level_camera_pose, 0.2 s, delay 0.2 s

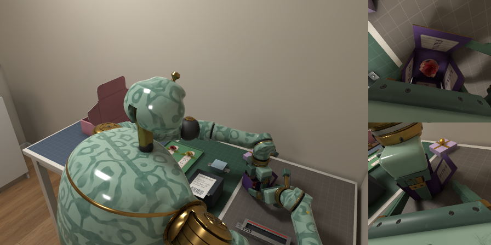R 328 745 793, -21 51 83, 97 1 24, 110. L 303 767 832, 0 100 -1, 32 -1 -95, 81. Base. Camera 779, 0 49 87, 100 -1 0
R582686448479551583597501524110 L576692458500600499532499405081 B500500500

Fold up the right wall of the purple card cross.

R578685451469551580593501536110 L576692458500600498532499405076
